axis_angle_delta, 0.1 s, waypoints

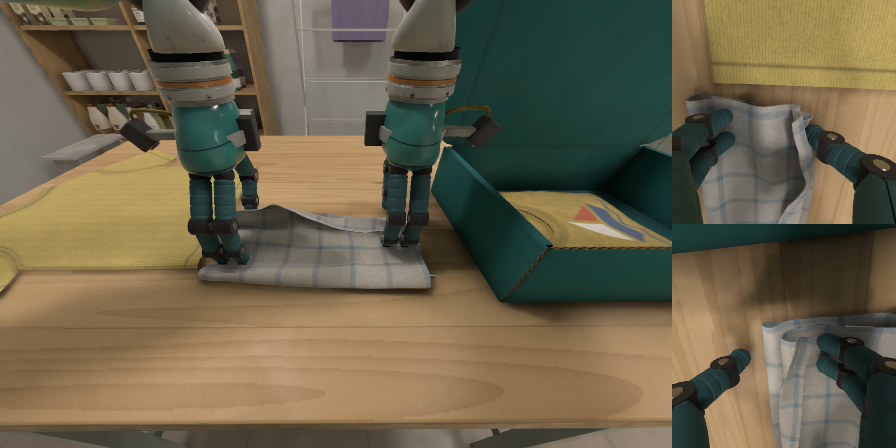R 433 -77 20, 2 -1 -100, -100 4 -2, 59, tips 0 -39 146, 12 37 147, -12 37 147. L 420 120 19, 1 0 -100, 100 0 1, 62, tips 0 26 145, 12 -53 146, -12 -52 147. Base. Head 0 40. Camera 192 0 209, 77 0 -64, 0 -100 0

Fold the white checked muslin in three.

right position: -0.5 -0.1 -0.4; rotation: -0.08 -0.99 0.07 1.0; gripper: 6.2; thumb: 0.0 0.0 0.0; index: 0.0 0.5 0.1; middle: 0.0 0.1 0.0
left position: -0.6 0.0 -0.3; rotation: 0.09 -0.99 -0.04 0.5; gripper: 6.3; thumb: 0.0 -0.1 0.0; index: 0.0 -0.1 0.0; middle: 0.0 -0.1 0.0
base: 0.0 0.0 0.0
head: 0.0 -0.7
